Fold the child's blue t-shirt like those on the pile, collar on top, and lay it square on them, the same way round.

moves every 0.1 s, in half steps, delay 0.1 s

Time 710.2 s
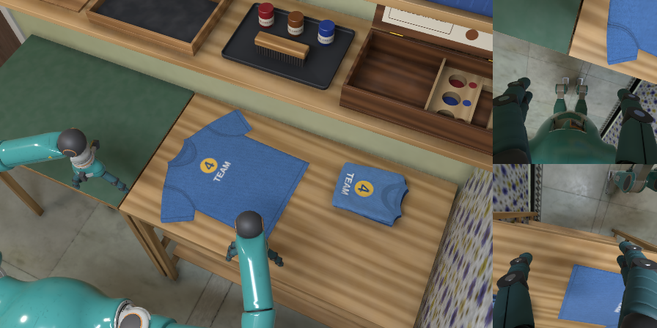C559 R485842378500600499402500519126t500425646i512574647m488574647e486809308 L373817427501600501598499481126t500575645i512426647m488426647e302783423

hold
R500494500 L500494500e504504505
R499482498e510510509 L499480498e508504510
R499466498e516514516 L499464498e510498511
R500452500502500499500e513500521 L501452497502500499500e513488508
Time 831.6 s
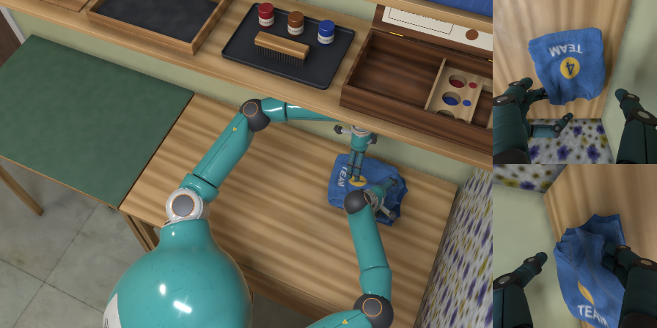C559 R586852429550574545449567445084t500449645i512550647m488550647e557802328 L568829452513599495547498588124t500571645i512429647m488430647e489788465

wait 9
Rm500500499
hold
hold
hold
R498500494m500500501
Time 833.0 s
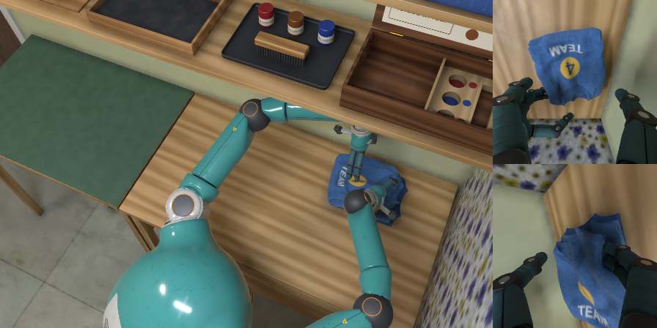C559 R586852429550574545450567445084t500449645i512550647m488551646e557802328 L568829452513599495547498588124t500571645i512429647m488430647e489788465

R497500491
R497500486
R497502484
R496502482
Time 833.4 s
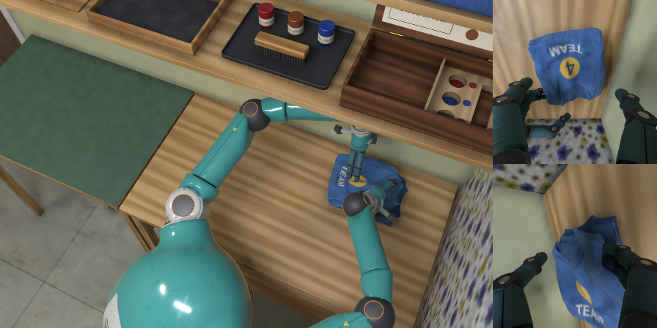C559 R586852427550574545450567445084t500449645i512550647m488551647e558802327 L568829452513599495547498588124t500571645i512429647m488430647e489788465

R494502481
R496500480e504486482
R496500480497504499500e502486487
R496500480497508499500
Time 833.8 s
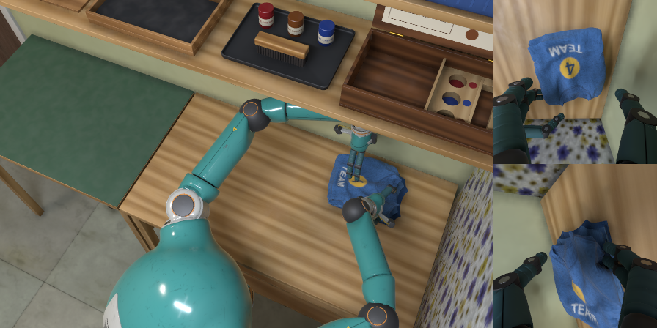C559 R585852422550574544449567446084t500449645i512550647m488551647e559800323 L568829452513599495547498588124t500571645i512429647m488430647e489788465

R496502480496512499500
R496500482496514499500
R494502483496512499500
R497502484496512499500
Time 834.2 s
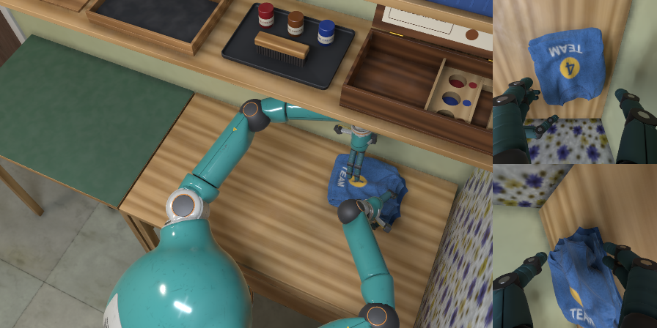C559 R584852418554575537445566448084t500449645i512550647m488551647e559799322 L568829452513599495547498588124t500571645i512429647m488430647e489788465

R499502485496512499500
R498502488496510499500
R497502491497508499500
hold
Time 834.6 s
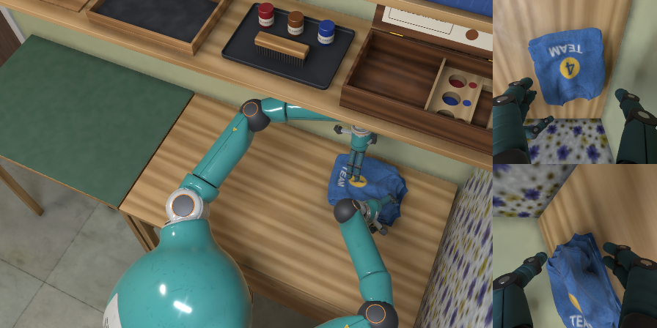C559 R583853414558576530441565451084t500449645i512550647m488551647e558798323 L568829452513599495547498588124t500571645i512429647m488430647e489788465

R499500498
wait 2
L505500503497496499500
R499500498498502501500 L512502504494492496500
R499498498 L516502505494490494500
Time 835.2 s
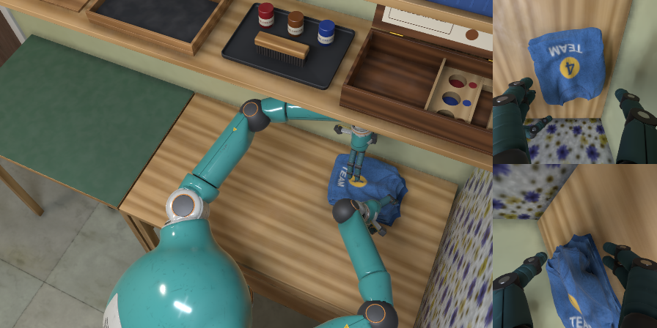C559 R583853414558576530441564451084t500449645i512550647m488551647e558798324 L569829452514599494545498589124t500571645i512429647m488430647e489789465

R499498498501502502500 L517502507494488494500e500498500
R499498496501504502500 L517502507492486494500
R499498496 L519504506491484492500
R497500497498502501500 L519508506491484492500
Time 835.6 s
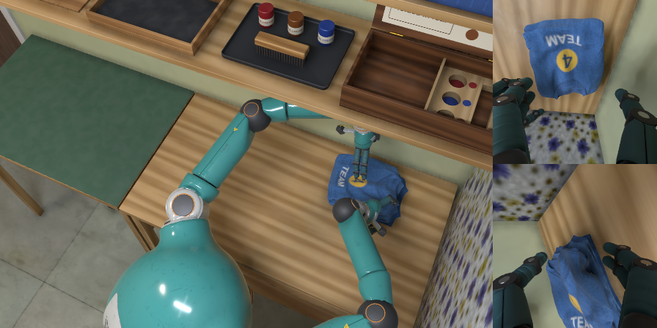C559 R583852413558576528439564453084t500449645i512550647m488551647e558797324 L573829454520598490537502593124t500571645i512429647m488430647e489789465

R499498496498504501500 L520506508490484491500
R499498496498504501500 L522506508490482491500
R497496497 L522508508490480491500
R497496497500504500500 L521510506489480491500
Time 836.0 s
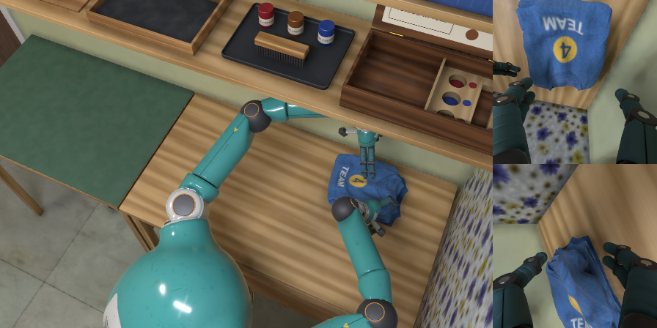C559 R582852413558577526438563453084t500449645i512550647m488551647e558797324 L577830455527596487526506596124t500571645i512429647m488430647e489791466

R499496496498504501500 L519512506489480491500
R499498496498504501500 L522514508488480489500
R499498496498504501500 L521514506488480489500
R499496496498504501500 L518516504488480489500
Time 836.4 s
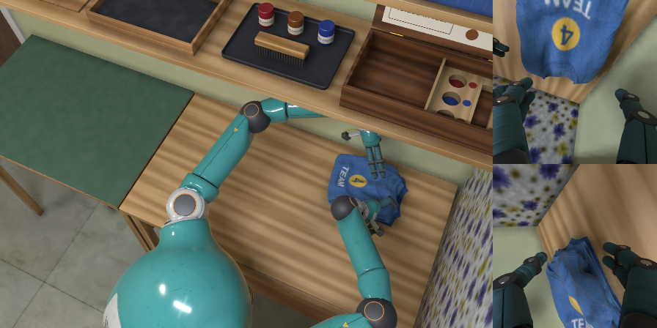C559 R582851412559577524436562454084t500449645i512550647m488551647e557796325 L582833456536592483511514598124t500571645i512429647m488430647e488794467

R499496496 L518516504490478489500
R496498495501504502500 L518518504490478489500
R498498494499506503500 L518520502488480489500
R499496496 L515520501488480489500
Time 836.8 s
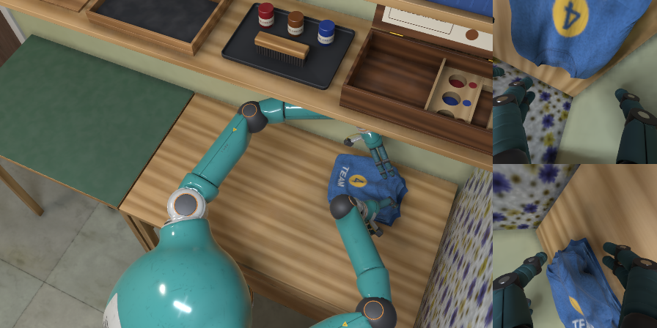C559 R581851411559578522435562456084t500449645i512550647m488551647e557796325 L587836457546587482497522598124t500571645i512429647m488430647e486797470

R497496497498504501500 L515520501488478489500
R498498494 L513520500489478491500
R499498496500504500500 L513522500489480491500
R499498496498504501500 L513522500489482491500
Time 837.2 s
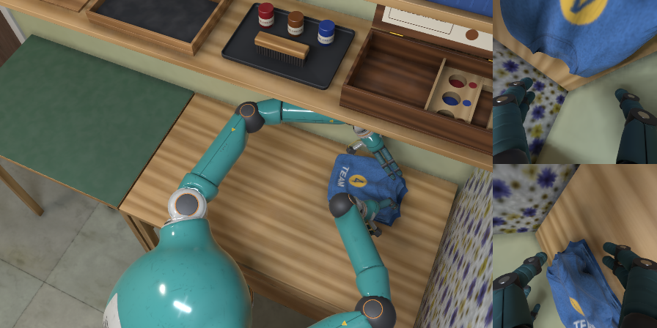C559 R581850410559579519433560457084t500449645i512550647m488551647e557795325 L590841457555582482483532593124t500571645i512429647m488430647e484800472

R499498496498504501500 L510522499490482491500
R499496496 L510520499494488494500
R499496496500504500500 L509522497497494497500
R499498496498504501500 L509524497
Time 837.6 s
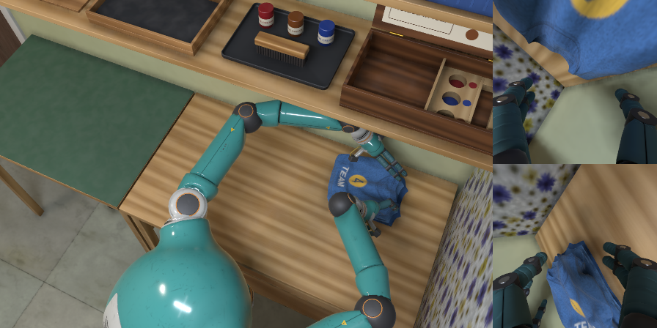C559 R581849409559579516432560459084t500449645i512550647m488551647e557794326 L593846457562577484473540588124t500571645i512429647m488430647e483803473

L508528497
R497498499498502501500 L508528499
R499498496 L506526498
R499498496501502502500 L506522498
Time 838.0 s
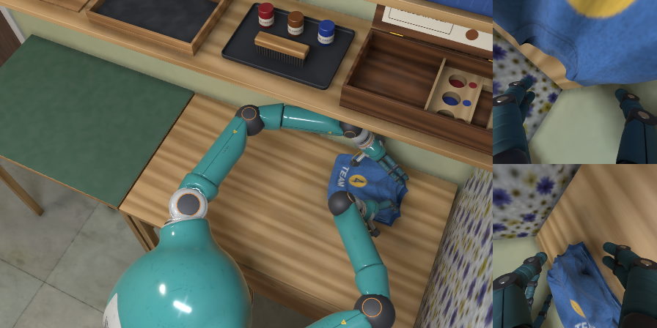C559 R580849408559579514430559459084t500449645i512550647m488551647e556794326 L595851457562576484473540588124t500571645i512429647m488430647e484805473

L504520499
R499498498500502500500 L502514499
hold
hold
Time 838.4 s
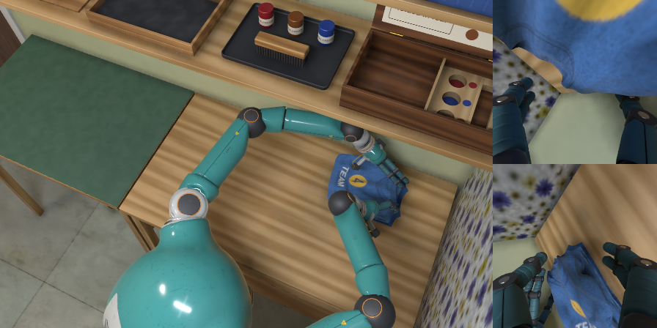C559 R580849407559580514429559460084t500449645i512550647m488551647e556794326 L596855456562576484473540588124t500571645i512429647m488430647e485807472

hold
hold
L499498496
L498496494
L500496494
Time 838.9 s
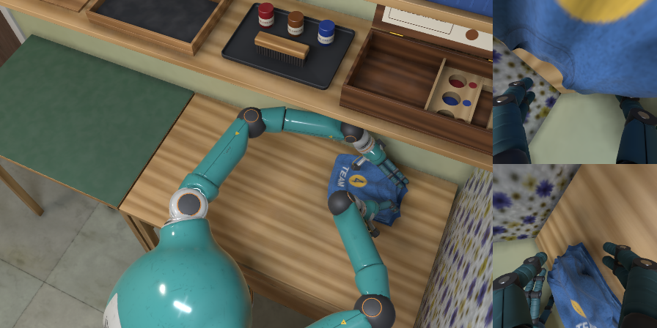C559 R580849407559580514429559460084t500449645i512550647m488551647e556794326 L596855456563576484473540588124t500571645i512429647m488430647e485807472

L499496492
L498496488
L498494488
L499494490
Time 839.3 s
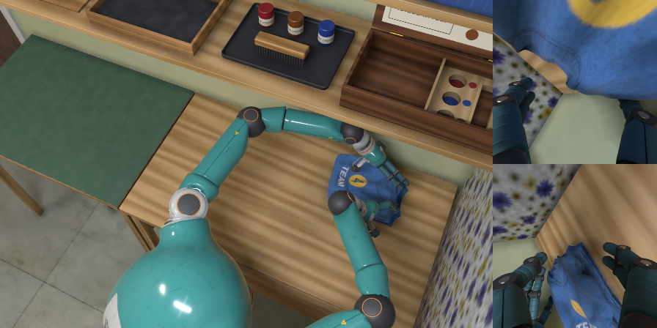C559 R580849407559580514429559460084t500449645i512550647m488551647e556794326 L596854453563576484473540588124t500571645i512429647m488430647e485806472

L499494490e497486499
L498492488e497486499
L498490488
L499494490
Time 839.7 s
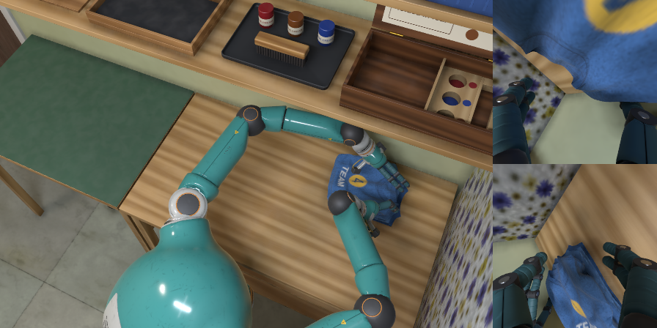C559 R580849407559580514429559460084t500449645i512550647m488551647e556794326 L595852451563576484473540588124t500571645i512429647m488430647e485804472

L499496490
L498498488
L498498488
L498498488
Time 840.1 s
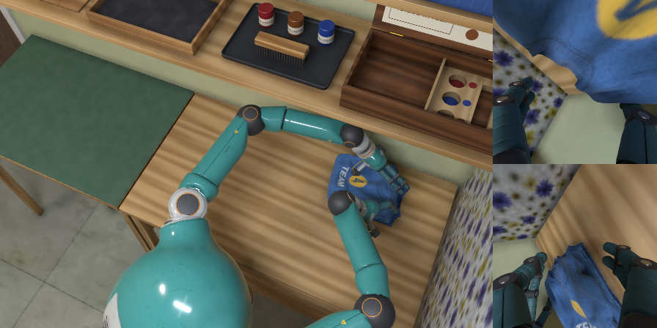C559 R580849407559580513429559460084t500449645i512550647m488551647e556794326 L595852449562576484473540588124t500571645i512429647m488430647e485803472

L497498491t500501500
L497498491
L497500492
hold
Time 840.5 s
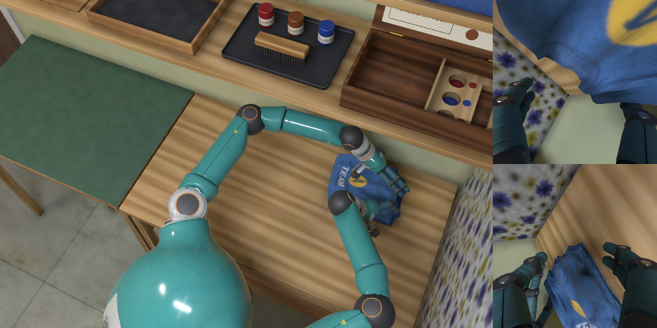C559 R580849407559580514429559460084t500449645i512550647m488551647e556794326 L594851447563576484473540588125t500572645i512429647m488430647e485803472

Lt500499500
hold
hold
hold
hold
hold
hold
hold
hold
hold
hold
hold
Lt500500501
hold
hold
hold
hold
hold
hold
Lt500500499
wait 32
L505500509
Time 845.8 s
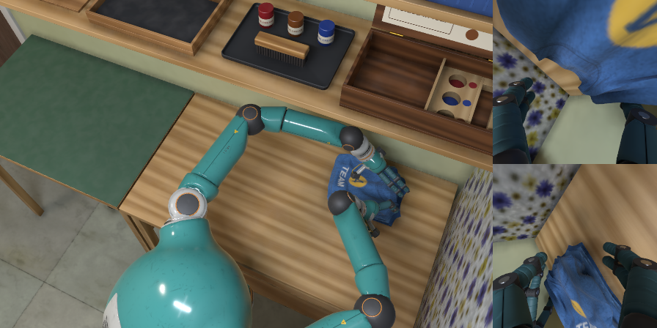C559 R580849407559580514429559460084t500449645i512550647m488551647e556794326 L594851447563576484473540588125t500572645i512429647m488430647e485803472

L509500520
L509500527
L509498527
L506496519
